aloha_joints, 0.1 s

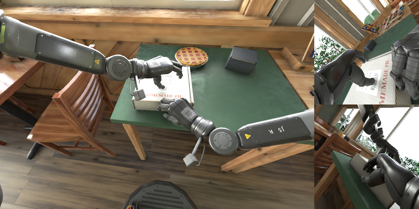R joints 104 38 -126 133 -34 -50 117, 429 27 37, 45 54 -71, 45 55 70, 18, tips 15 30 125, 24 63 125, 6 63 125, -10 40 66, -22 39 59. L joints 135 31 -138 113 -32 -14 138, 538 12 98, 35 -34 -87, -43 77 -47, 62, tips 15 -8 125, 23 -85 125, 6 -85 125, -10 -40 66, -21 -39 59. Torso joints 170. Base. Camera 164 11 441, 59 9 -80, 12 -99 -2
[2.357, 0.545, -2.416, 1.981, -0.556, -0.239, 2.417, 0.64, 0.015, -0.008, 0.125, 0.023, -0.085, 0.125, 0.006, -0.085, 0.125, -0.010, -0.040, 0.066, -0.021, -0.039, 0.059, 1.812, 0.662, -2.202, 2.319, -0.601, -0.869, 2.045, 0.19, 0.015, 0.030, 0.125, 0.024, 0.063, 0.125, 0.006, 0.063, 0.125, -0.010, 0.040, 0.066, -0.022, 0.039, 0.059, 0.170, 0.000, 0.000, 0.000]

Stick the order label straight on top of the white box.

[2.391, 0.549, -2.426, 2.014, -0.524, -0.247, 2.404, 0.67, 0.017, -0.006, 0.125, 0.023, -0.085, 0.125, 0.006, -0.085, 0.125, -0.010, -0.040, 0.066, -0.021, -0.039, 0.060, 1.810, 0.663, -2.203, 2.322, -0.597, -0.878, 2.042, 0.19, 0.015, 0.029, 0.125, 0.024, 0.063, 0.125, 0.005, 0.064, 0.125, -0.010, 0.040, 0.066, -0.021, 0.039, 0.059, 0.171, 0.000, 0.000, 0.001]
